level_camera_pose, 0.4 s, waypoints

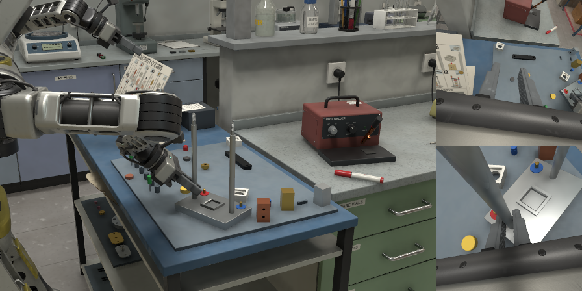R -57 547 1173, 73 67 13, 18 0 -98, 13. L -242 251 1518, 79 57 22, 26 0 -96, 30. Base. Camera 607, 0 34 94, 100 0 0
R486637543573567513518500402013 L439563629579557522526500404030 B500500500

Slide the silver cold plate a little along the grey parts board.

R484637542573567514518500402007 L439563630579557521526499404030
